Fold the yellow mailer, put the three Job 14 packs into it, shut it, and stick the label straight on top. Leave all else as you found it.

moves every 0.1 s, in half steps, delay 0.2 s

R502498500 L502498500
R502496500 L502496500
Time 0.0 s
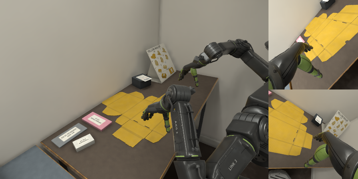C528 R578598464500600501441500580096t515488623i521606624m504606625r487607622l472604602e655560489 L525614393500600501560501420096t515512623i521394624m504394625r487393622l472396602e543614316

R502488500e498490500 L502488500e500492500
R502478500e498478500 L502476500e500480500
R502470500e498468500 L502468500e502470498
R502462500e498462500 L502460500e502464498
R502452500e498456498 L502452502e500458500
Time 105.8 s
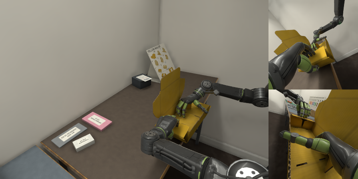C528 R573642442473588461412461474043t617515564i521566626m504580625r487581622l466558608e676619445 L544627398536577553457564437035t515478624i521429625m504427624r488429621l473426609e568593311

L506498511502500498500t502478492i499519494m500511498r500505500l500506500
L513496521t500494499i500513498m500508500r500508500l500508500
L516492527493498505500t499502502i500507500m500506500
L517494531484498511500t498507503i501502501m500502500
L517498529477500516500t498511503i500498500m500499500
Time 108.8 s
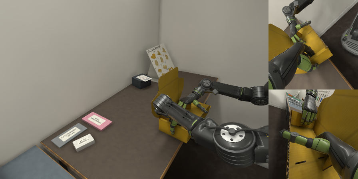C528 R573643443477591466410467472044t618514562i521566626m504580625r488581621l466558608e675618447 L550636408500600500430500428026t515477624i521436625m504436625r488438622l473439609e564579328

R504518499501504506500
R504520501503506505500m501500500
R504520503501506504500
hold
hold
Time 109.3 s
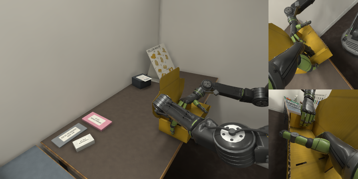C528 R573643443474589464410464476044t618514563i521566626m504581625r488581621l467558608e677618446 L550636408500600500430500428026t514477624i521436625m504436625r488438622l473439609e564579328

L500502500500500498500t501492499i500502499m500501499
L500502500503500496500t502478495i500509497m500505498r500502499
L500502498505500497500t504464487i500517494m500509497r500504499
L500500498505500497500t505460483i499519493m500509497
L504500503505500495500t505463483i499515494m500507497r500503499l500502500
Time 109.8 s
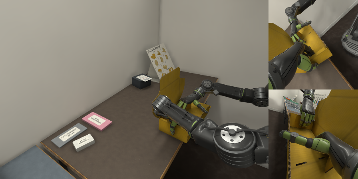C528 R573643443473589464410464476045t618514562i521566626m504581625r488581621l467557608e677618446 L548636406501600501431502428009t514468623i521445623m504443623r488440621l473439609e564580327

L507498507505502495500t505468484i499513495m500505498r500503499l500503500
R504520499503502505500 L507498507505502495500t505467484i500515494m500505499
L507498505505502495500t505466483i499517493m500506498l500503500
L507498505505502495500t506465481m500506497r500502500
L508500503t505464481i497517492m501507497
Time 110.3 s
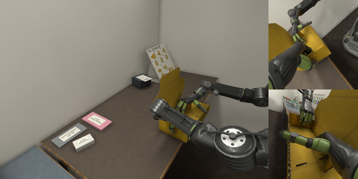C528 R573643444473589464410463476045t618514562i521566626m504581625r488581621l467558608e677619446 L548636406505600505431508428003t515464622i522446624m504446623r488443620l473443609e565581326

L506500503503500496500i500518491
L506500503505500495500r500502500
L506502501505502495500m500507496
L504502501505502495500
L504502501m500508495r500503499
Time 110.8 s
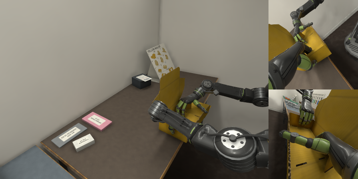C528 R573643444473589464410464476044t618514562i521566626m504581625r488581621l467558608e677619446 L548636406509599509431513429003t515463623i522445624m505445623r488445620l473444609e565582326

L504502501503502496500
L502502500505500495500
L502502498505500495500
L500502498505500497500
L500502498503500496500t506466482m500509495r501504499l500502499
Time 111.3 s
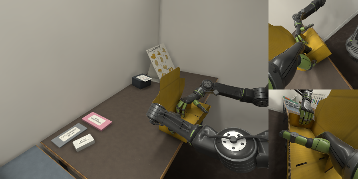C528 R573643444473590464410464476044t618514562i521566626m504581625r488581621l467558608e677618446 L547636406513598513432519429003t515463622i522445624m505445623r487445620l473444610e565583326

hold
hold
L502504500493500507500t505470485i498516493r501505498
L504506501485500514500t503477490i498512495m501507496r501504498
L504508503483500517500t503482493i499509497m501506497r500503499l501501500e493482503
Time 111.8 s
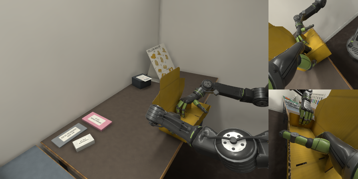C528 R573643444473590464410464476044t618514562i521566626m504581625r488581621l467558608e677618446 L547636406512599512431517429003t515463622i521444624m504445623r488445621l472444609e565583326

L504510503483500517500t502486495i501507498m501505498r500502499l501500500
L504512503481500517500t502488496i501506498m500504498
L504514501481500517500t501490497l499500500
L504516501480500519500t501491498i499505498m500503499r500501500l499500500
L502516500481500517500t501491497m500502499r500499500
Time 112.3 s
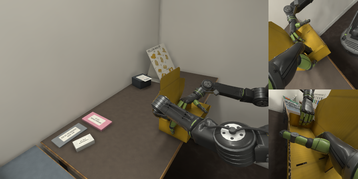C528 R573643444473589464410464476044t618514562i521566626m504581625r488581621l467558608e677618446 L548637406496600496430494429004t515464623i521445624m504445622r488446620l473445609e564578328

L500512500488500510500t501491498i500503499m500501500
L498508498t501492497i500502499r500499501
Lr500499501
Lt500491497i500504499m500502499
Lt500491498m500503499
hold
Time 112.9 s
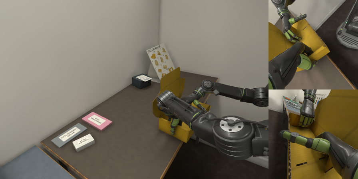C528 R573643444473589464410464476044t618514562i521566626m504581625r488581621l467558608e677618446 L548638407488598487431483430005t515465623i521444624m504445622r488445621l473445609e564576331

Lt500494498i500503499m500502499
Lt500498499i500501500m500501500
L500506498t500501500i500499500m500499500r500499500l500499500
Lt500503500i500496500m500496500r500496500l500496500
L498504498t500504500i500495500m500495500r500495500l500495500
L498502498
Lt500501500
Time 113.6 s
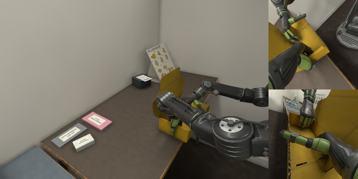C528 R573643444473589464410464476044t618514562i521566626m504581625r488581621l467558608e677618446 L548639406488598487431482430012t515468624i521441625m504442622r488441621l473441609e564577331

hold
hold
L500500500
Li500501499
hold
L500502500
Li499501500
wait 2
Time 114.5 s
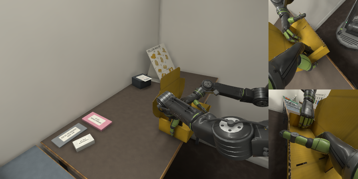C528 R573643444473589464410464476044t618514562i521566626m504581625r488581621l467558608e677618446 L548639407488598487431482430015t515469624i521439624m504440623r488440621l473440609e565577331

Li500502500m500501500
hold
hold
L500500498
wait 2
Lt500505500i501494500m500494501r500491500l500491500
L502498500t500507500i501489500m500489502r500489500l500490500
L502498502i501488500m500489502l500490500
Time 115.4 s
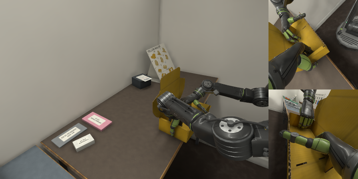C528 R573643444473589464410464476044t618514562i521566626m504581625r488581621l467558608e677618446 L548639406488598487431482430016t515470624i520439625m504440623r488438621l473438609e565577331

L502496502502500498500t500504500i501490500l500493500
L500480500510502492500t500502501m500497501
L496466497517502485500i500500501
L496472497512502488500i499503501
hold
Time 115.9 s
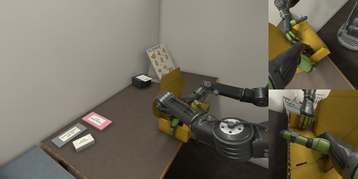C528 R573643444473589464410464476044t618514562i521566626m504581625r488581621l467558608e677618446 L548636407494600494430491429036t515477624i522425625m504427626r488429621l473426609e564577329

L500498500500500498500
Li500503500
L500500498502500500500t500494500i500502500m500505500r500504500l500505500
L503500496513502508500
L503498492524502516500m500502500r500504500l500505500
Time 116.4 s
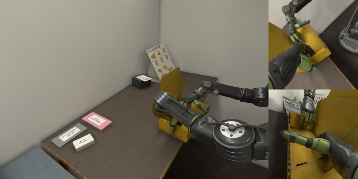C528 R573643444473589464410464476044t618514562i521566626m504581625r488581621l467558608e677618446 L549634407496600496429495430034t515476625i521427626m504428626r488429621l473427609e564577328

L504496489529504519500t500495500m500499500r500504500l500505500e489512427
L506496489531504520500t500496500r500504500l500505500
L506498489529504519500t500496500r500504500l500505500
L506498491529504519500t500499499i500503499m500502499r500501500l499500500
L506498491531504520500t502484494i500512497m500506498l500499500
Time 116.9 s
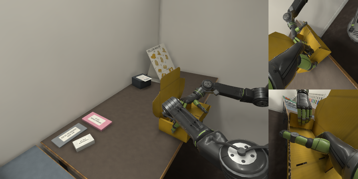C528 R573643444473589464410464476044t618514562i521566626m504581625r488581621l467558608e677618446 L549633405477594524427500431026t515469625i521427626m504429626r488436621l473436609e562582310

L506498491531504520500t504469486i499520494m500510496l500498500
L505498493529504519500t505463481i499522493m500511496
L509496495527504517500t505467482i499517494
L512494502518504511500t505470483
Lt504470483i500515495m500505499r500502500l500502500
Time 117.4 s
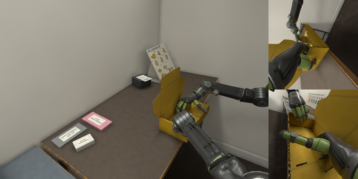C528 R573643444473589464410463476045t618513562i521566626m504581625r488581621l467558608e677618446 L548633403462579548425505434004t515458621i520439623m504439622r488436621l473434609e566588295

Li500516494m501506498
Lt504469483i500517494m501507498r500503500l500503500
Lt505468482m501508497r500503500l500503500
Li500517494m500508497
hold
Lt504468481
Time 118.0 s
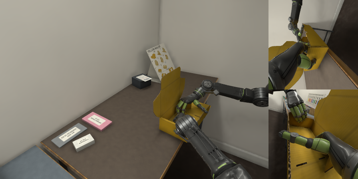C528 R573643444473589464410463476045t618513562i521566626m504581625r488581621l467557608e677618446 L548633403461578549425504434003t516458622i521439624m505440623r488439621l473437609e566589294

Lm500508496
hold
Ll502509498
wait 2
Ll501504499
Ll502506498
Ll503507497
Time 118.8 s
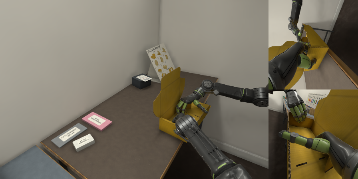C528 R573643444473589464410463476045t618513562i521566626m504581625r488581621l467557608e677618446 L548633403461578549425504434003t516458622i522440624m504440623r488440621l474447607e566589294

Ll503507496
hold
Ll501499500
Ll501498501
Ll502497502
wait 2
L506502503l501501500
L504508503
L502512502
L504516503
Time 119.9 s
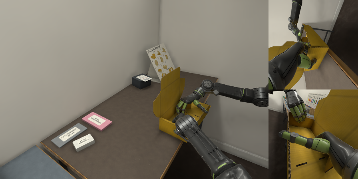C528 R573643444473589464410464476045t618513562i521566626m504581625r488581621l467557608e677618446 L548633403461578550425505434003t516458622i522440624m504440623r488440621l474445608e566589294

L504522503l501502498
L504526503l501503498
L504526503l501504498
Ll502506497
Ll504506496
